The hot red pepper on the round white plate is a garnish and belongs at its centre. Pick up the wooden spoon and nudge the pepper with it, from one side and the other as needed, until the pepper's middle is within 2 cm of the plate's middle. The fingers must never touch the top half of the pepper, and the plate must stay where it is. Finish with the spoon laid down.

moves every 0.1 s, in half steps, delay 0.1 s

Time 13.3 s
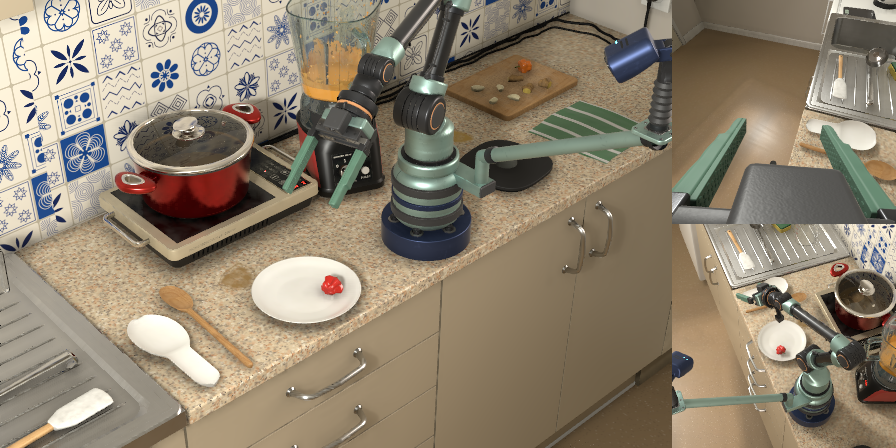C534 R490740622456558431417505556080

hold
R492500500500502500500
R479502501502504501500
R456514501509502506500
R434530501519500513490
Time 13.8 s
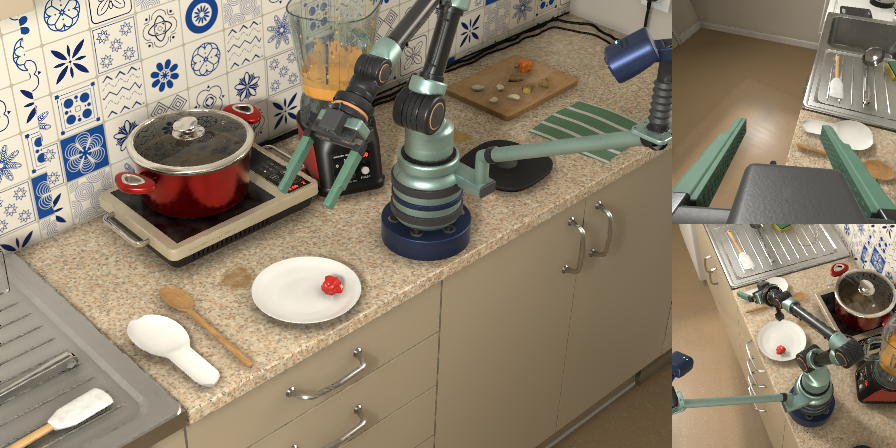C534 R487740622455559433418503558080

R421546502530492520500
R417564503542480523491
R420578504549470525500
R426586506554462522492
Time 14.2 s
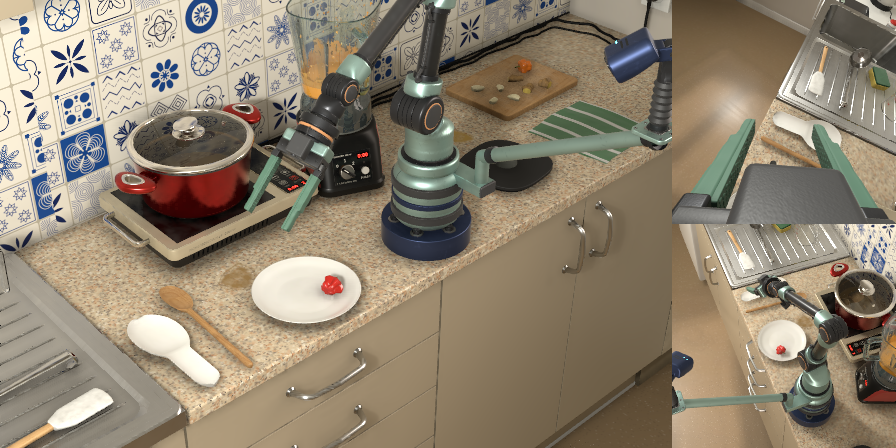C534 R470752622451567444415477546061

R432590507555458518500
R438594509556452515492
R446596509556448508500
R450600510554446500497
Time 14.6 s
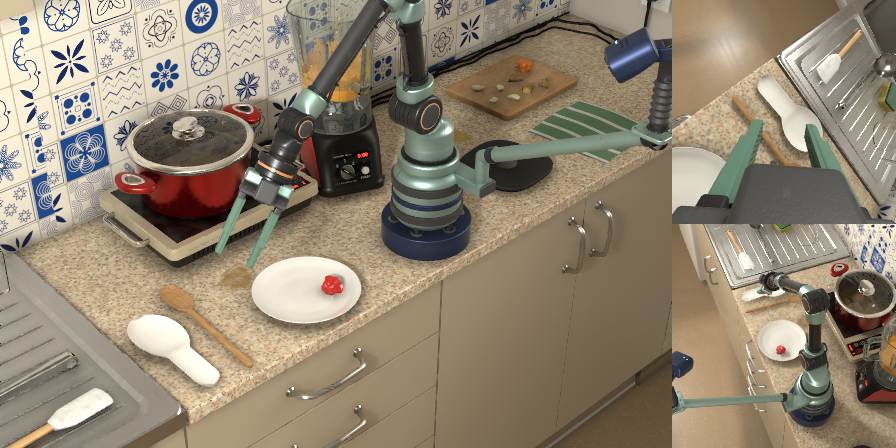C534 R456772622458582460411455502045

R456602509551446493500
R465604509548448483500
R473602509543454476500
R483594510539462469500
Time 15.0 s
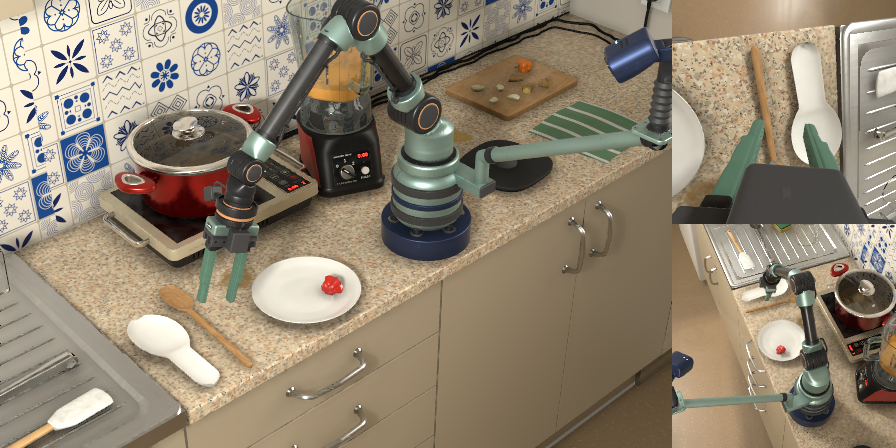C534 R447797624481597484418476448042

R494574509530476471500
R498548506520488478500
R501524502509496488500
R500508500
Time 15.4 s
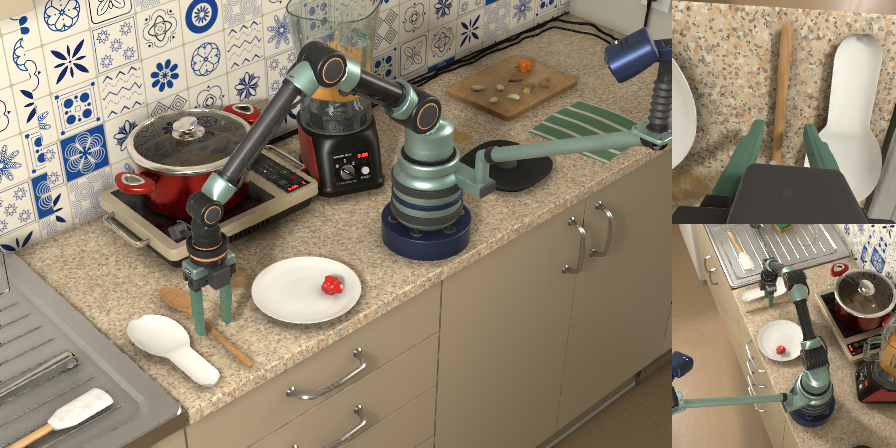C534 R446808625499600499423499436042

R500502500500500500500
hold
R500500500500500500484
R504502499
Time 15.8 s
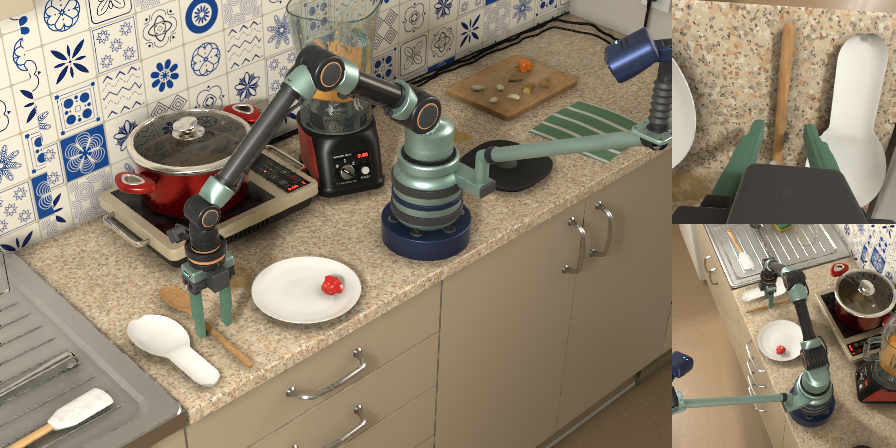C534 R446809625500600500423500436042

R511508497
R511516497
R507522498
R504522499
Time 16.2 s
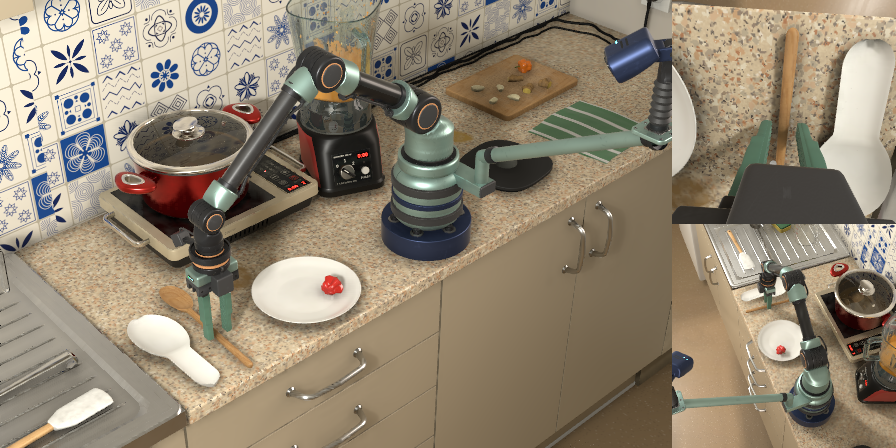C534 R448811625500600500423500436026

R500516500
R500510500
hold
R500502500500500500474
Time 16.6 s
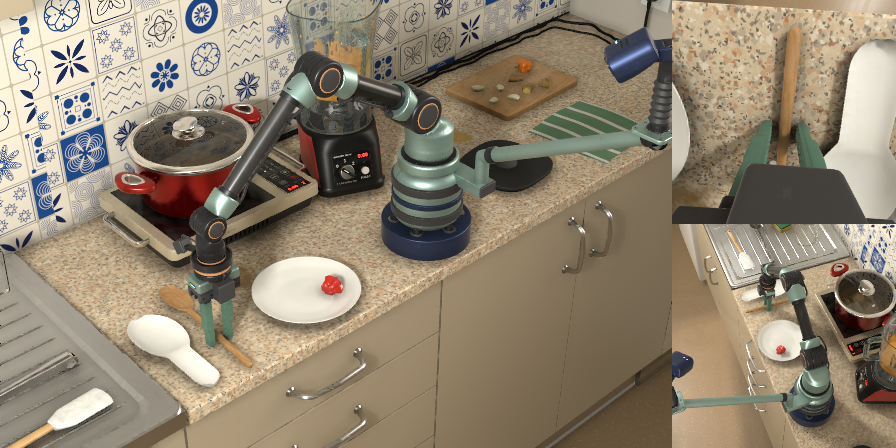C534 R448814625500600500423500436026

hold
hold
hold
hold
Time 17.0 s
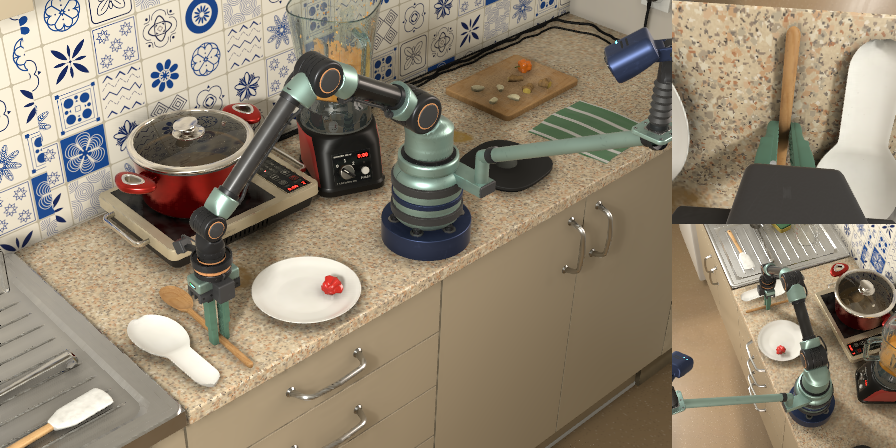C534 R448814625500600500423500436011

hold
R504490501500502500500
R514476502500504500500
R539464502500510500500
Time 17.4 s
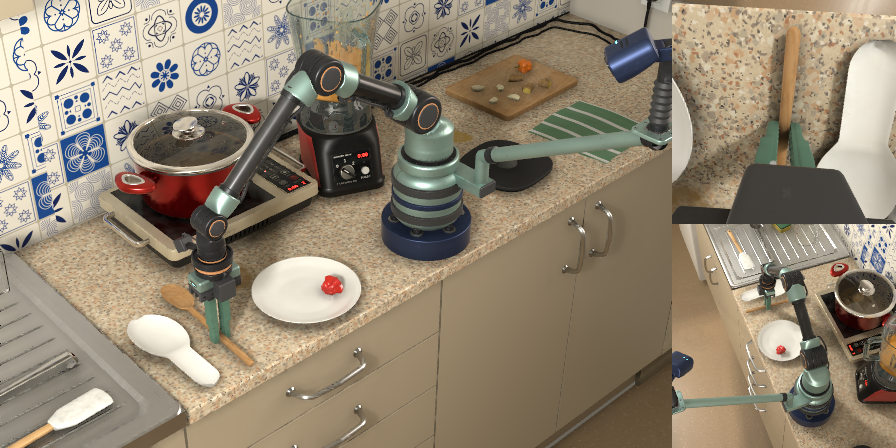C534 R449812625500600500422499437011

R565456504500518500500
R585458508501522498500
R599466509502524499500
R605474509502524499500
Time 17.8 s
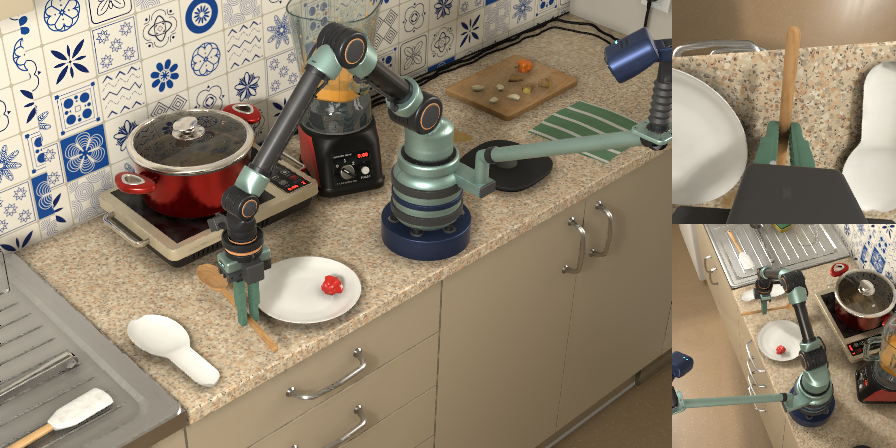C534 R464804626500600500415499448011

R607480509501524498500
R607486509500522500500
R607490509501520498500
R607494509502518499500
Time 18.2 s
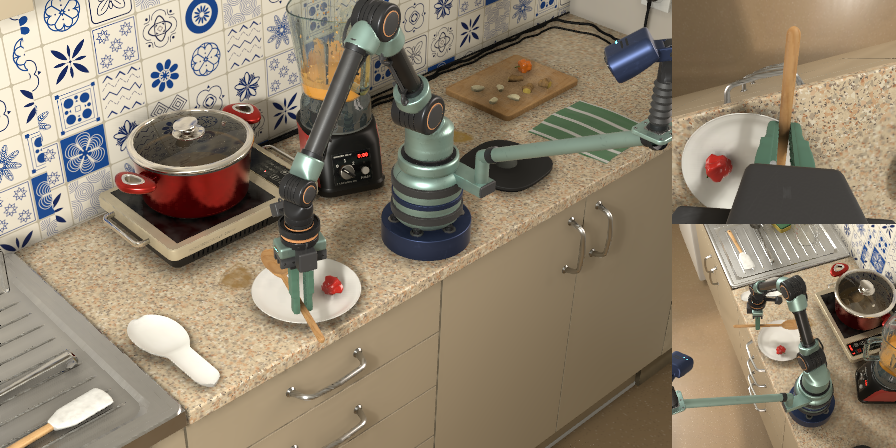C534 R488800628499600499407499463011

R608500507502518499500
R599510507500516500500
R581518507500512500500
R551522503502508501500
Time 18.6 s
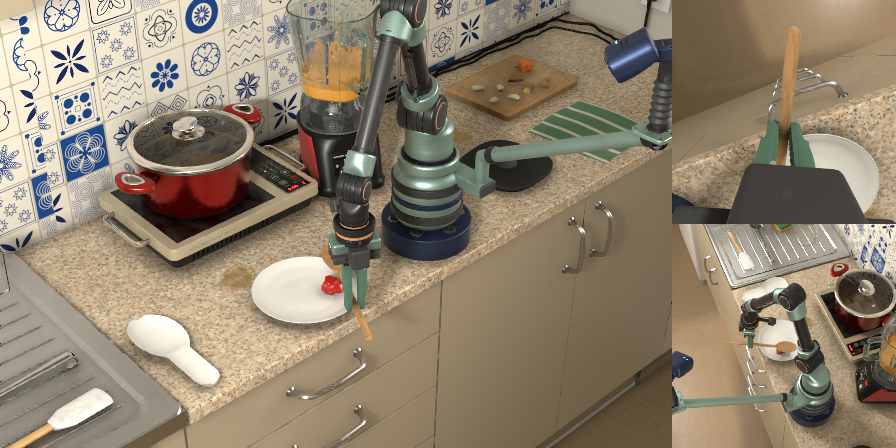C534 R509801630500600499403499475011

R525522500
R508514500500502500500
hold
R500500500
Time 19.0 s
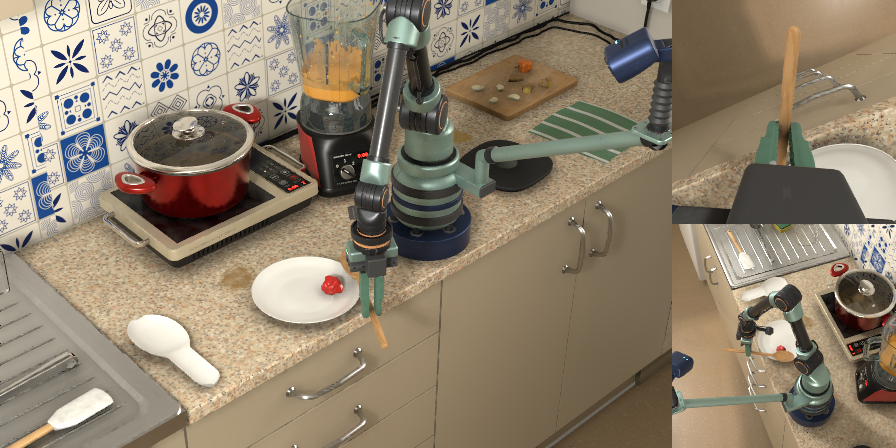C534 R514805630500600500402500478011

hold
R500502500
R500508500
R498514499500498500500
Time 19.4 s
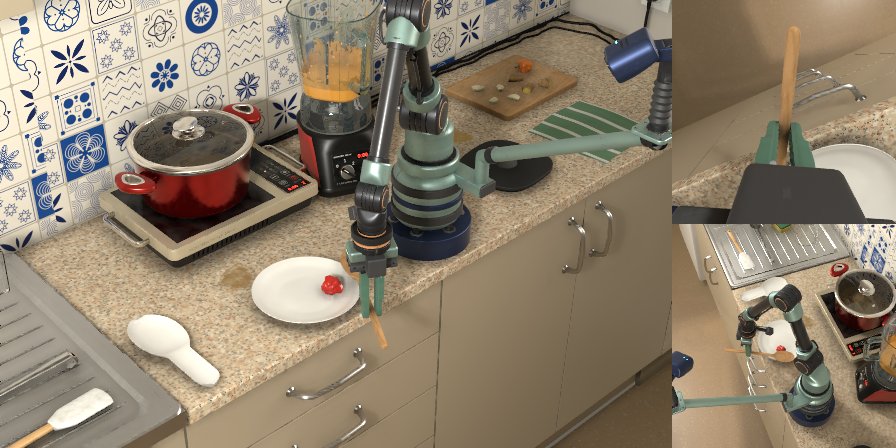C534 R515806630500600500402500478011

R492516498
R486516496
R481510493
R477504492
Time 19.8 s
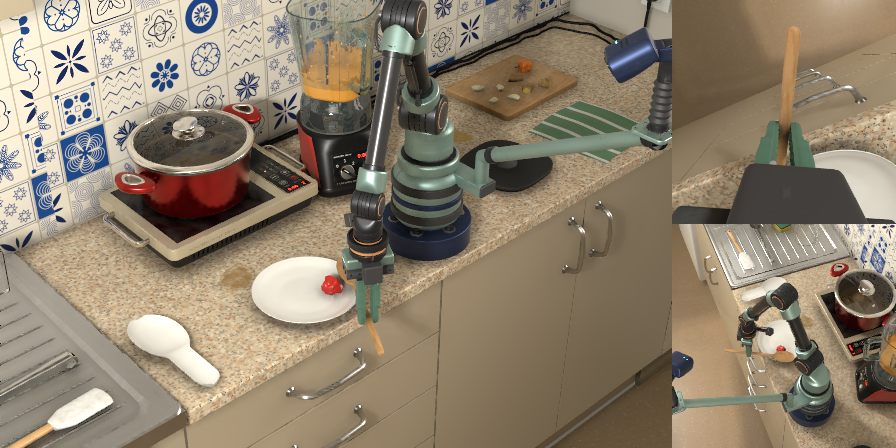C534 R512809629500600500403500477011

R477502492
R477500492
R479498493
R477500492
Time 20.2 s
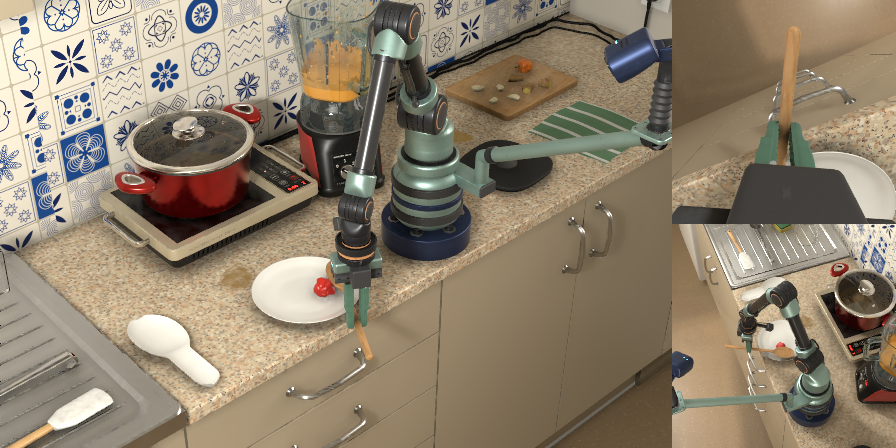C534 R507809628500600500403500477011

R477500492
R478500490
R478500490
R479500493
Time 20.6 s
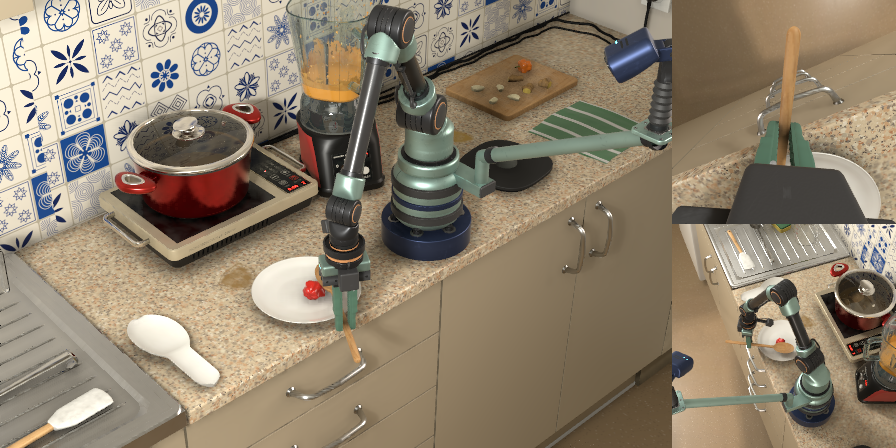C534 R502809626500600500403500477011

R485500494
R489500495
R492500498
hold
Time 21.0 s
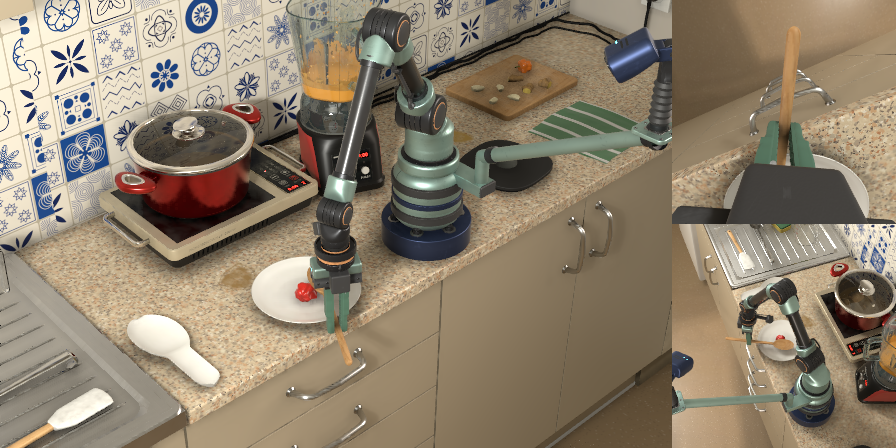C534 R499809625500600500403500477011

hold
hold
R508490502
R511478505500496500500
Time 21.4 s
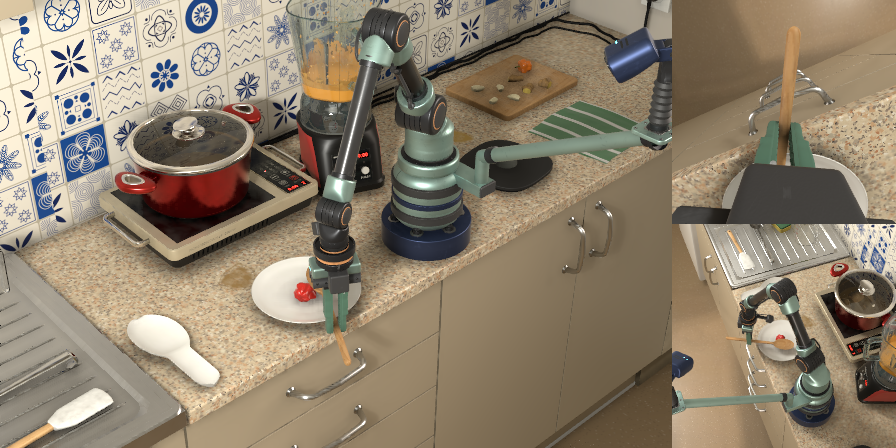C534 R499809625500600500403500477011

R494466507500492500500
R467458506502488499500
R431470503502482499500
R405488500500480500500
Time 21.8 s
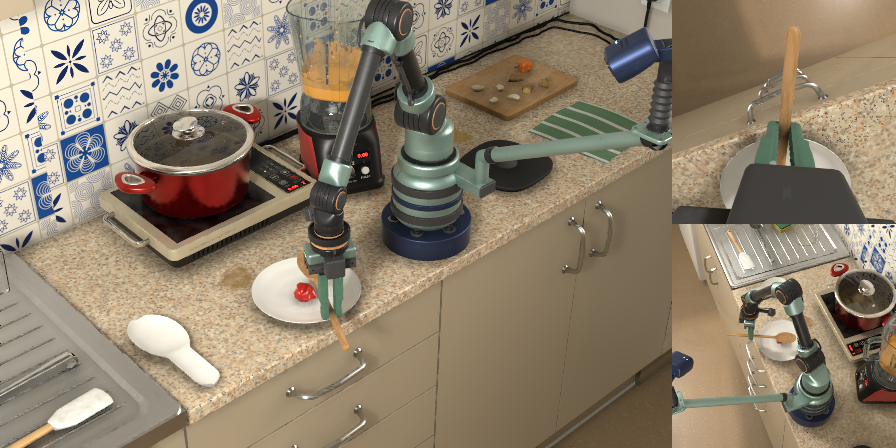C534 R492801626500600500405500468011

R395502498498478499500
R393508497498476501500
R393516497499476502500
R393522497500474500500
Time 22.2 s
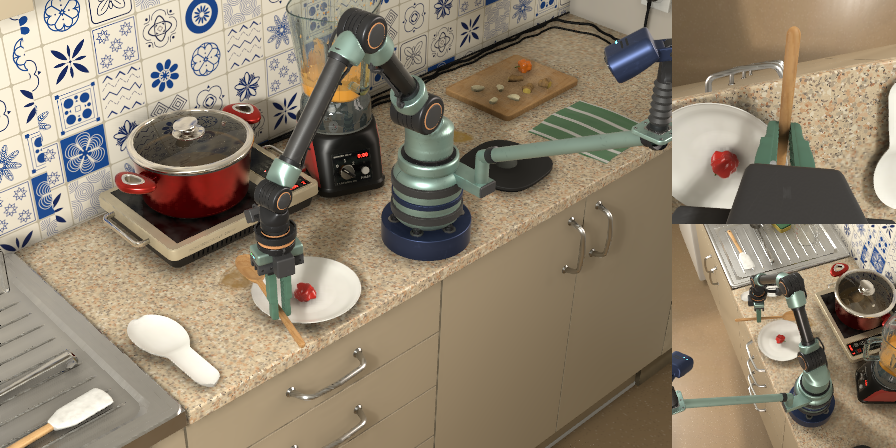C534 R472802625500600500411500454011

R402532497500474500500
R412538498498476501500
R435540497498482501500
R459538498498490501500
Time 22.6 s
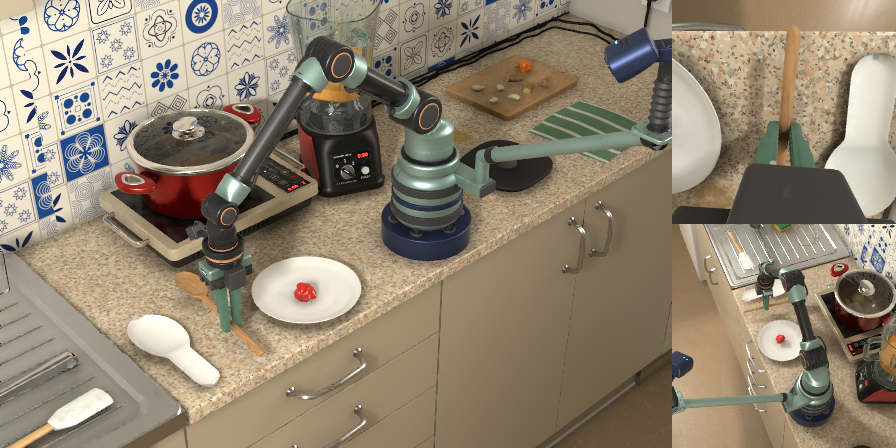C534 R452809625500600500421500439011

R480530499
R492518500499498502500
R498508499
hold
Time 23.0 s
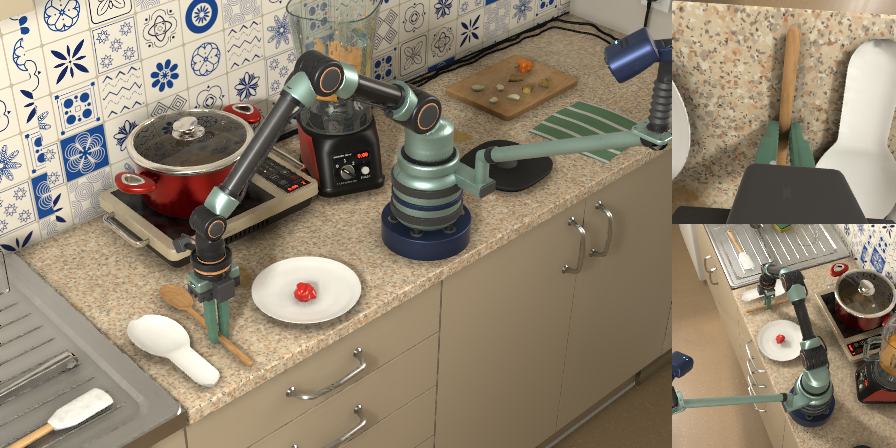C534 R448814625500600500423499436011

hold
hold
R500500500500500500514
hold
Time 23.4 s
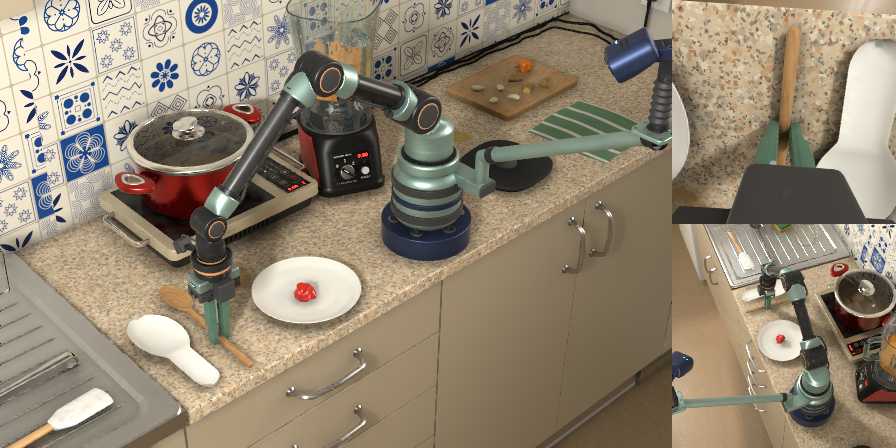C534 R448814625500600500423499436011

hold
hold
R500494500
R500484500
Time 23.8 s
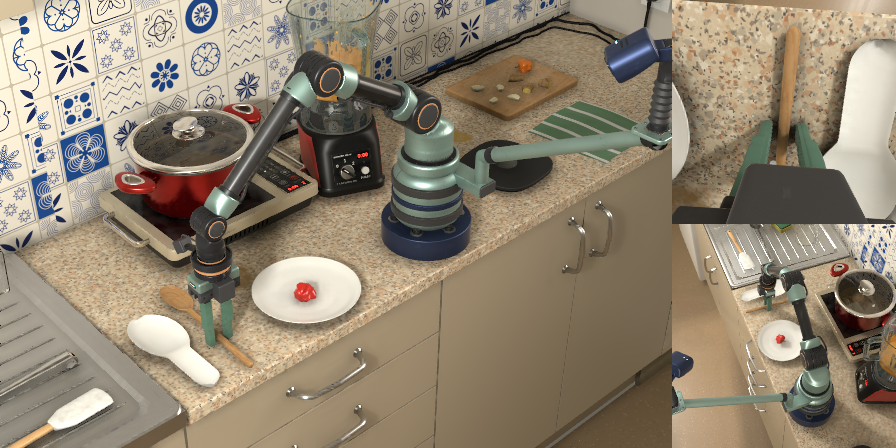C534 R448814625500600500423499436025

R502468501497500505519
R504448501491500512500
R505442503485500519540
R507446506482500522524
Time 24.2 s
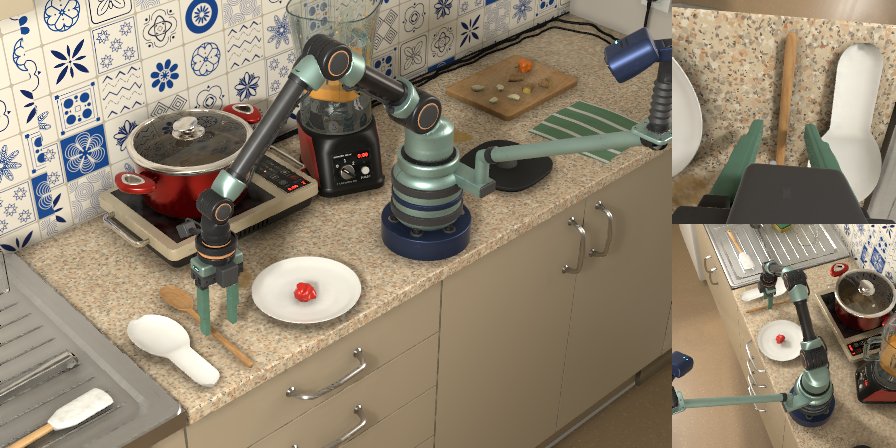C534 R448805625493600494424491436058

R507452506479500526514
R507458506479500526500
R507464506479500524500
R507468506482500522500
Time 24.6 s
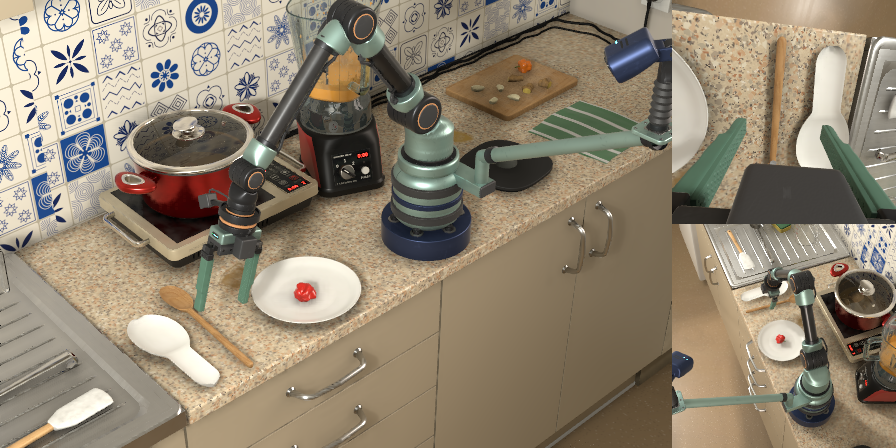C534 R450795626475594479428467439080

R505474503485500517500
R503478503491500510500
R502486501497500505500
R500494500
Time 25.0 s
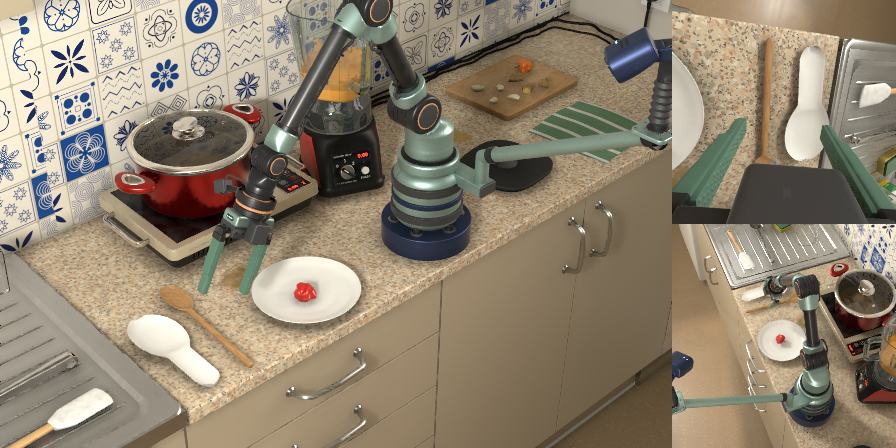C534 R451790627464588470432453443080

hold
hold
hold
hold
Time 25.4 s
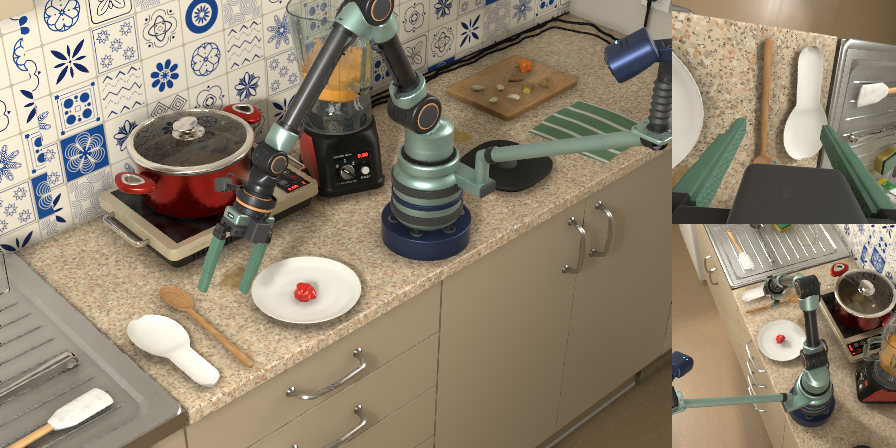C534 R451789627464588470432453443080

hold
hold
hold
hold
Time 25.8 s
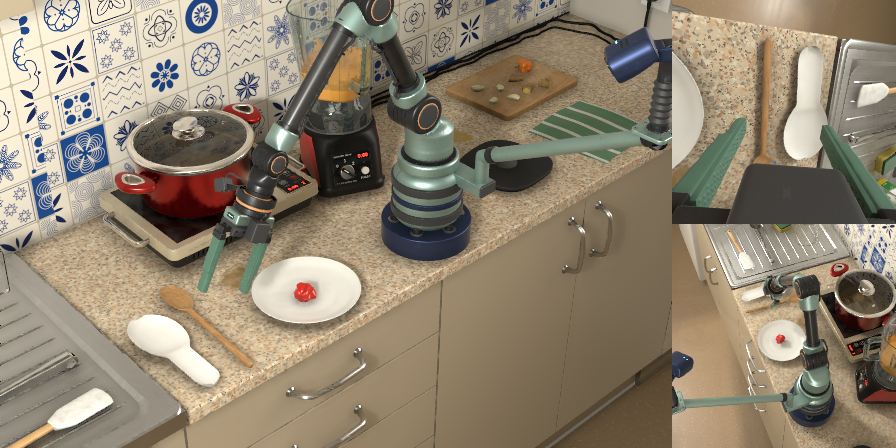C534 R451790627464588470432453443080

hold
hold
hold
hold
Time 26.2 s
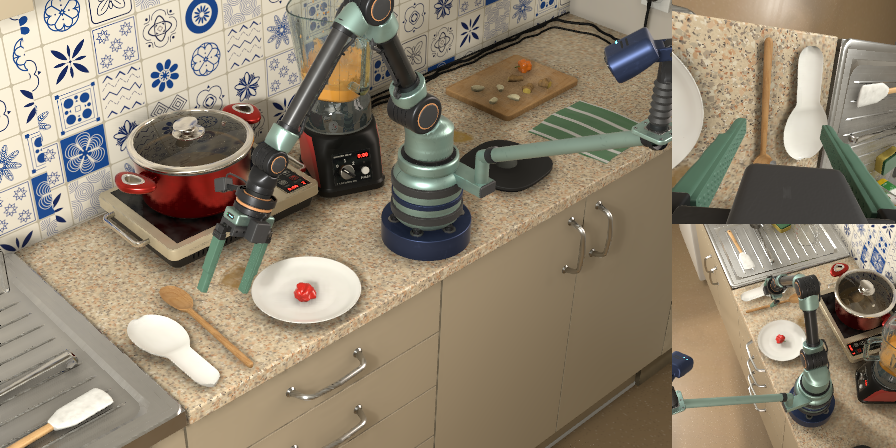C534 R451790627464588470432453443080

hold
hold
hold
hold
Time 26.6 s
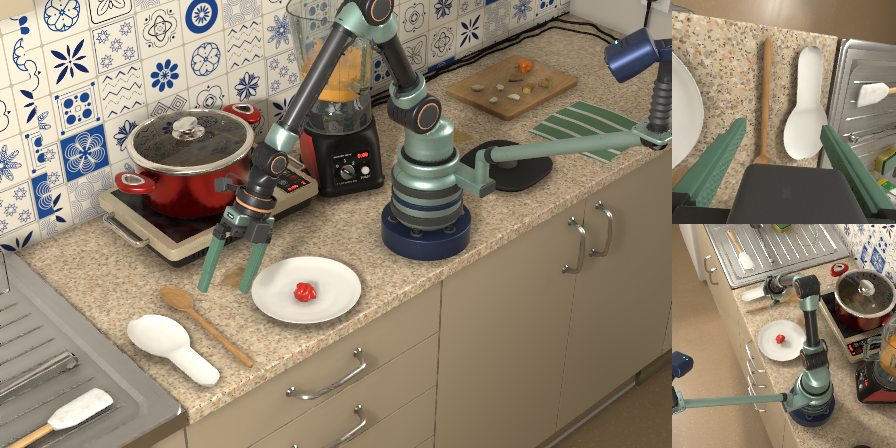C534 R451790627464588470432453443080

done
